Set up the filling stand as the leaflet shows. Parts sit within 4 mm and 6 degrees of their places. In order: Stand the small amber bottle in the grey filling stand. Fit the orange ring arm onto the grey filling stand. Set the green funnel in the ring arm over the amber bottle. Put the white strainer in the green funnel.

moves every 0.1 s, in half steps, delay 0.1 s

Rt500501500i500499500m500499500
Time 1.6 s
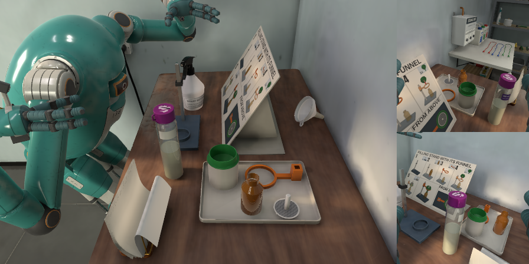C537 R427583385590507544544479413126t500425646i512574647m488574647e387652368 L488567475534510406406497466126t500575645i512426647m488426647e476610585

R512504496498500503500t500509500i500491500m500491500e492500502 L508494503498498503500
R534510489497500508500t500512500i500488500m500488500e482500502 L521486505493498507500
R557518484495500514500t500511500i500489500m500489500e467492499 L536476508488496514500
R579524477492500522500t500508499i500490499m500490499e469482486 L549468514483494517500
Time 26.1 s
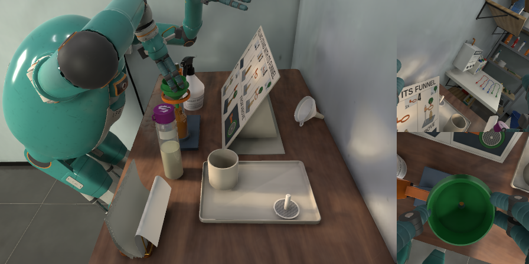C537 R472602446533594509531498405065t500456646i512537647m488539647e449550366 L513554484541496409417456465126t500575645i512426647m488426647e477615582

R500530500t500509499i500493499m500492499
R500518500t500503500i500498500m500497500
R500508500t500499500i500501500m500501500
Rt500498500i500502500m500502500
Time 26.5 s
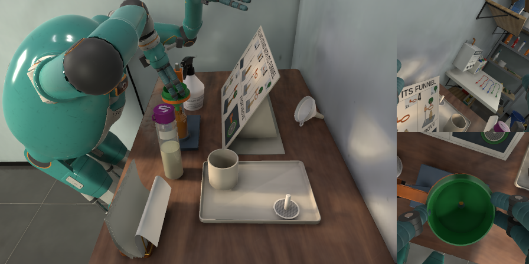C537 R472607446532594509531498405066t500455646i512538647m488539647e451553366 L513554484541496409417456465126t500575645i512426647m488426647e477615582

Rt500497500i500503500m500504500
Rt500496500i500504500m500505500
Rt500495500i500509500m500508500
Rt500498500m500506500
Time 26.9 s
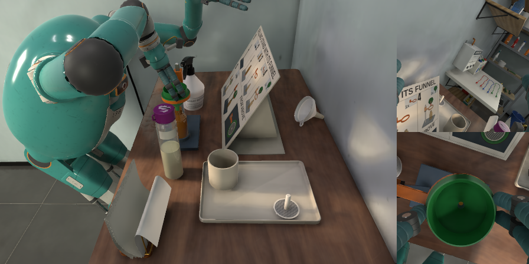C537 R472608446532594509531498405074t500452646i512541647m488543647e451553366 L513554484541496409417456465126t500575645i512426647m488426647e477615582

hold
R500496500t500501500
R500478500
R504460498t500506500i500496500m500496500
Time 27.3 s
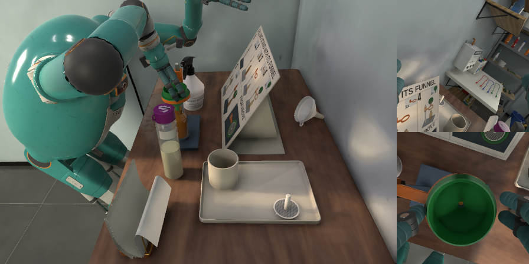C537 R472607446532594509531498405081t500450646i512548647m488548647e451553366 L513554484541496409417456465126t500575645i512426647m488426647e477615582

R520450482498500499500t500513500i500488500m500488500
R538450463498502499500m500488500
R555462445497504498500i500488500m500488500e468504473
R567480435496504499500t500511500i500488500m500488500e469510471
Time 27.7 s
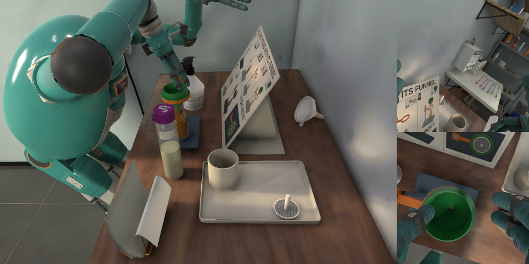C537 R478596440533594508530497405059t500462646i512538647m488538647e447552363 L513554484541496409417456465126t500575645i512426647m488426647e477615582

R571500430496504499500t500512500i500488500m500488500
R570518427494506498500t500512500i500488500m500488500
R567530427495506497500t500503499i500496499m500497499
R565536431495506497500t500512497i500490498m500490498
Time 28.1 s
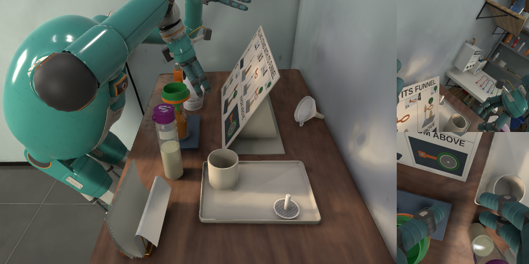C537 R494598424534594503526494404034t500474646i512525647m488524647e441556358 L513554484541496409417456465126t500575645i512426647m488426647e477615582

R562542431494506498500t500503499i500497499m500498499
R561546433494504498500t500512497i500491498m500491498
R560548434495506497500t500499501i500501501m500501501
R559550436495506497500t500505499i500496499m500496499e497516493
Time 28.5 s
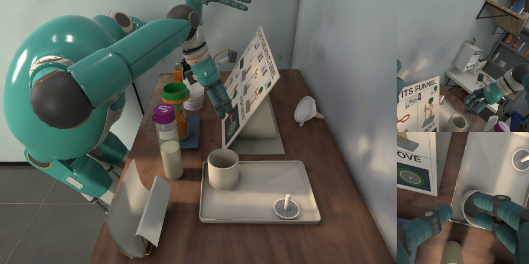C537 R508607409535594498523490403020t500482643i512518645m488518645e439561354 L513554484541496409417456465126t500575645i512426647m488426647e477615582

R557552435495506497500t500495502i500503501m500503501
R557552435493506495500m500502501
R557552435495504497500i500503501
R559552436495504497500
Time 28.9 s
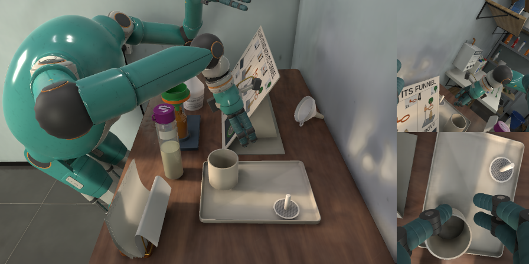C537 R520618395537593493518486403024t500479645i512520646m488520646e440566353 L513554484541496409417456465126t500575645i512426647m488426647e477615582

R560552434495506497500
R560550434495506497500
R559546436495504497500
R555540438
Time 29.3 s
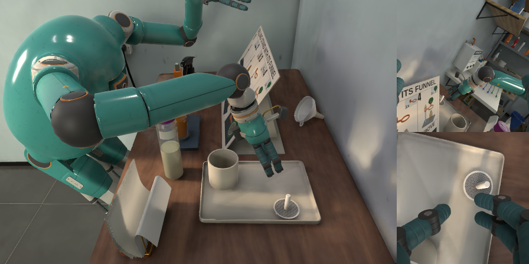C537 R534630380538592489514483403026t500478645i512520646m488520646e444571354 L513554484541496409417456465126t500575645i512426647m488426647e477615582

R544528450497502498500
R534518465
R518510481498502499500
Re502494504
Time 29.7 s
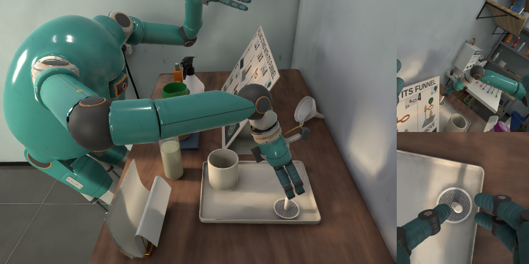C537 R543635370538591487513481403026t500478645i512520646m488520646e448576356 L513554484541496409417456465126t500575645i512426647m488426647e477615582

hold
hold
R501516506
R503530509t500504500i500496500m500496500
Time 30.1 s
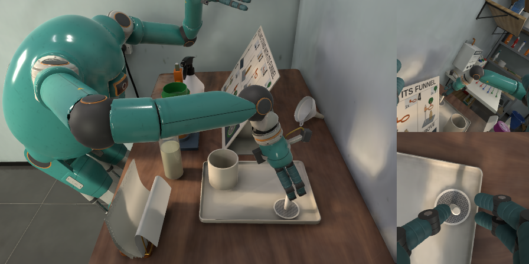C537 R543636370539591487512481403026t500478645i512520646m488520646e449575357 L513554484541496409417456465126t500575645i512426647m488426647e477615582

R502534508m500495500
R501528503t500505500i500496500
R500516500t500504500i500496500m500495500
Rt500504500i500496500m500495500
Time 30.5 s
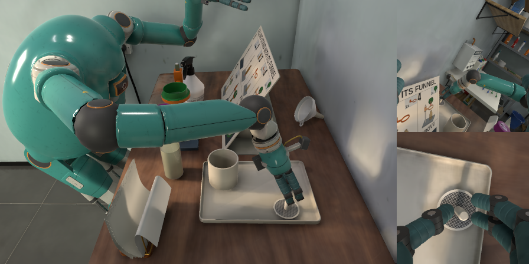C537 R543642371539591487512481403017t500482645i512517646m488516646e450578357 L513554484541496409417456465126t500575645i512426647m488426647e477615582

Rt500504500i500496500m500495500
Rt500504500i500496500m500496500
Rt500501500i500499500m500499500
Rt500504499i500497499m500497499
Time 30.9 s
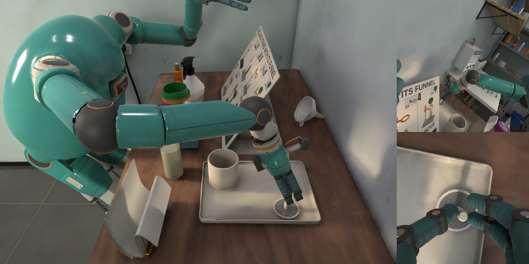C537 R543643371539591487512481403009t500487645i512512646m488512647e450578357 L513554484541496409417456465126t500575645i512426647m488426647e477615582

hold
Ri500497499m500496498
Rt500503499
R500494500m500496499
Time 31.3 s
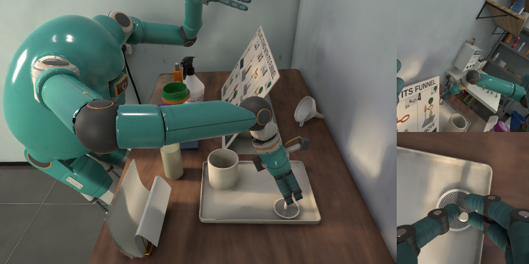C537 R543643371539591487512481403006t500488645i512510646m488511646e450578357 L513554484541496409417456465126t500575645i512426647m488426647e477615582

R499476502
R495460507
R480452522t500503499
R465448539
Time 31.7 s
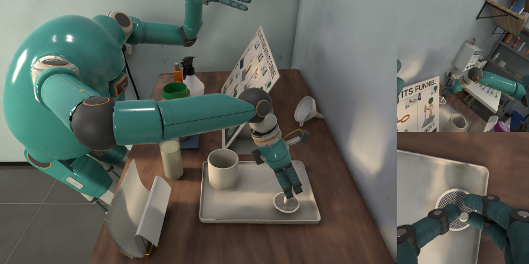C537 R542637372539591487512481403005t500488645i512509645m488511647e449576357 L513554484541496409417456465126t500575645i512426647m488426647e477615582

R456442553500498500500
R450438562
R443438565502498501500
R443440565502496501500
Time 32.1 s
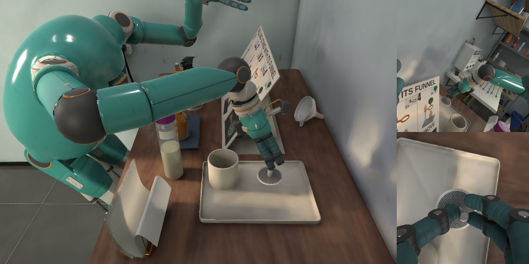C537 R532624385539591487513480403005t500488645i512509645m488511647e445570355 L513554484541496409417456465126t500575645i512426647m488426647e477615582

R445442566
R443442568500496500500e491468503
R442442567
R442444567501496503500
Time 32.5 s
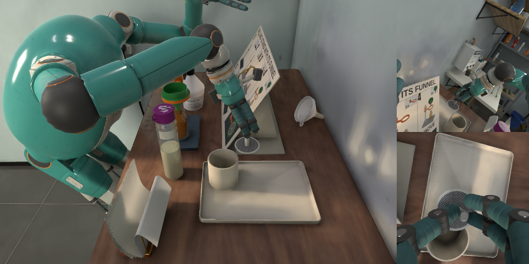C537 R519611399540591488516480403005t500488645i512509645m488511647e442564355 L513554484541496409417456465126t500575645i512426647m488426647e477615582

R441446568501496503500
R441446568502496501500
R438448569502496501500
R437452571500496500500
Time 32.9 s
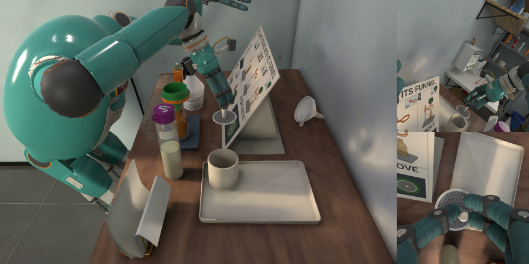C537 R506599414540591490519481404005t500488645i512509645m488511647e443558357 L513554484541496409417456465126t500575645i512426647m488426647e477615582

R437456571500496500500e517464531
R436462572501496503500e519460535
R432468574
R430478573502498501500
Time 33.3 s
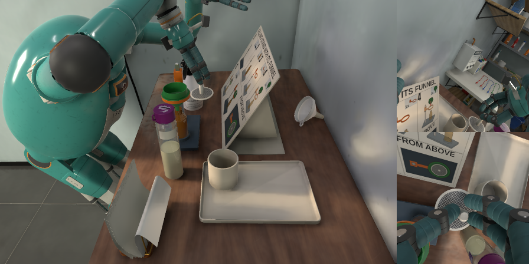C537 R491589430540591490522481404005t500488645i512509645m488511647e447551364 L513554484541496409417456465126t500575645i512426647m488426647e477615582

R430496573500496500500
R433508568
R451516554e523476545
R468514536502498501500e513484531
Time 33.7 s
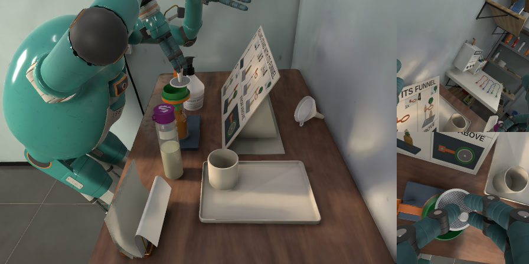C537 R477589445541591491523480405005t500488645i512509645m488511647e453544375 L513554484541496409417456465126t500575645i512426647m488426647e477615582

R484508516e505494513
hold
hold
R502500501
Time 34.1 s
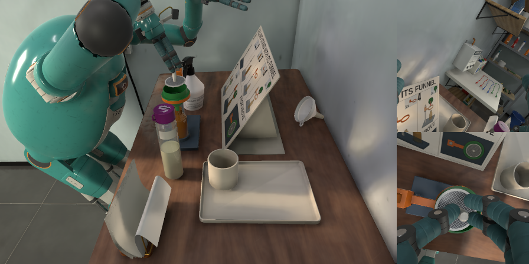C537 R474591448540591491524481405005t500488645i512509645m488511647e455541379 L513554484541496409417456465126t500575645i512426647m488426647e477615582

R500504500499500502500m500495498
R498512496493500503500
R497520493489500502500
R497526493492500502500
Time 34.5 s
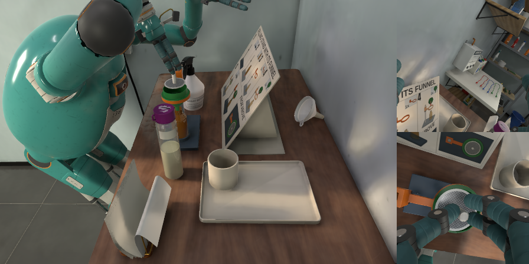C537 R474592448539591489524478405005t500488645i512509645m488511647e456542379 L513554484541496409417456465126t500575645i512426647m488426647e477615582

R498530496
R499534497
R500534500
R500528500
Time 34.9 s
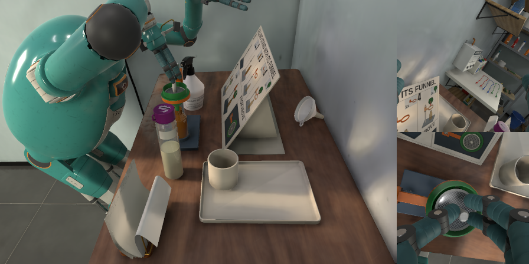C537 R473599447539591486524475406005t500488645i512509645m488511647e458544380 L513554484541496409417456465126t500575645i512426647m488426647e477615582

R500522500t500502499m500497499
R500514500t500501500m500499500
R500506500t500499500i500501500m500501500
Rt500497500i500503500m500503500
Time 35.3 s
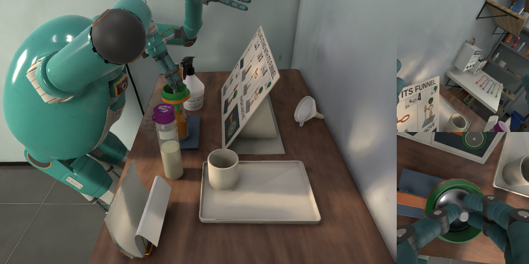C537 R473603447539591486524476406006t500488645i512509645m488511647e460546381 L513554484541496409417456465126t500575645i512426647m488426647e477615582

Rt500496500i500504500m500504500
Rt500496500i500504500m500504500
Rt500497500i500504501
R500494500t500498500i500503501m500502500
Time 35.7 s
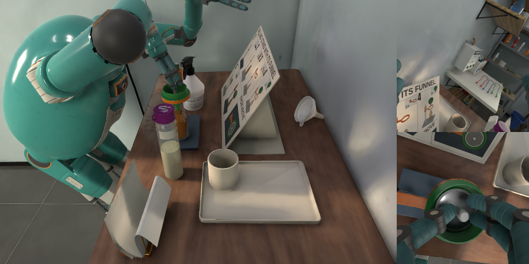C537 R473603447539591486524476406013t500484645i512513645m488515647e460546381 L513554484541496409417456465126t500575645i512426647m488426647e477615582

R500478500i500503501e490486500
R500458500t500494501i500507501m500506500e484478499
R500436500t500488500i500513500m500512500e480472498
R500422500e477468501
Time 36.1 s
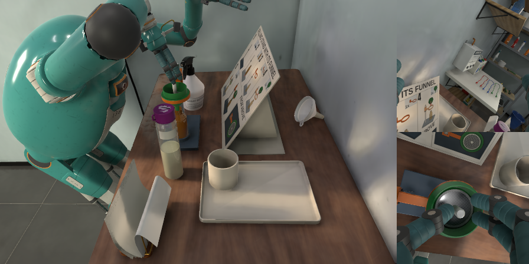C537 R473597447539591486524476406022t500480646i512518647m488519647e458544380 L513554484541496409417456465126t500575645i512426647m488426647e477615582

R500416500e478468504
R500422500
R500440500
R500460500
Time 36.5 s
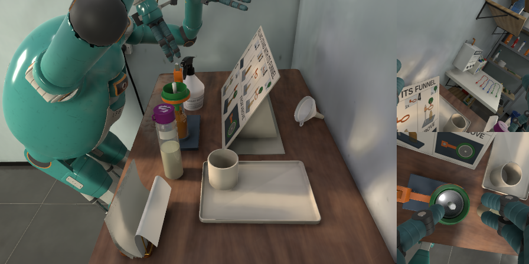C537 R473580447539591486524476406040t500471645i512528646m488528647e453537381 L513554484541496409417456465126t500575645i512426647m488426647e477615582

hold
R500496500
hold
hold
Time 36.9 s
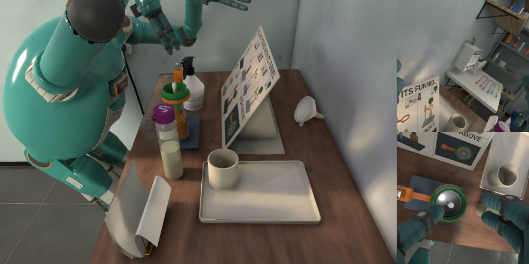C537 R473576447539591486524476406041t500471645i512528646m488528647e452536381 L513554484541496409417456465126t500575645i512426647m488426647e477615582

hold
hold
hold
hold
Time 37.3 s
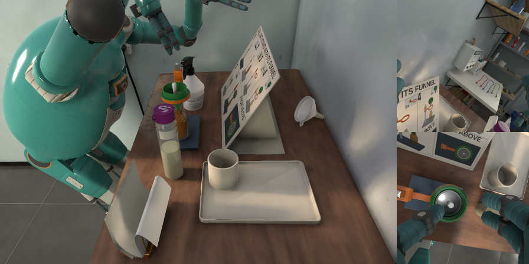C537 R473576447539591486524476406041t500471645i512528646m488528647e452536381 L513554484541496409417456465126t500575645i512426647m488426647e477615582

hold
hold
hold
hold
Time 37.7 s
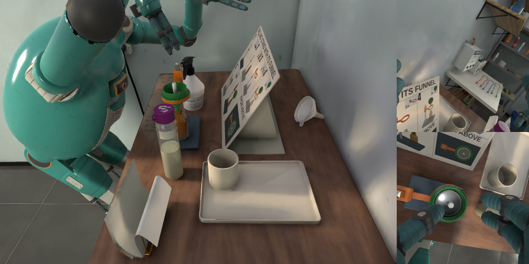C537 R473576447539591486524476406041t500471645i512528646m488528647e452536381 L513554484541496409417456465126t500575645i512426647m488426647e477615582

done
